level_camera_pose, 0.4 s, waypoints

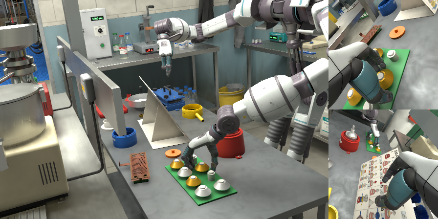R -15 414 1770, 0 100 0, -11 0 -99, 26, tips 22 26 153, 22 90 155, 9 54 92. L 92 685 1202, 0 100 -1, 92 0 -38, 69, tips 21 -14 153, 33 -103 155, 9 -103 155. Base. Camera 716, -3 34 94, 100 9 0
R496603692500600500489500401026t500500500i500500500m500500500 L523671550500600499592500462069t500500500i500500500m500500500 B500500500

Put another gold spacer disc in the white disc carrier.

R496603693499600500488500401027t500501500 L523671550499600500592501461058t500494500i500505500m500505500
